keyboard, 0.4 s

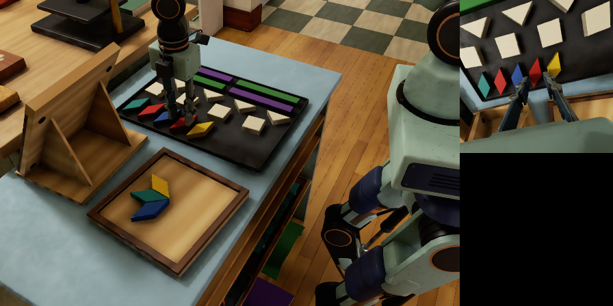R -118 636 792, 0 100 0, 87 0 -49, 36. Base. Camera 689, 0 70 72, 100 0 0

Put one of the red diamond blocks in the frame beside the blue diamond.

> f14
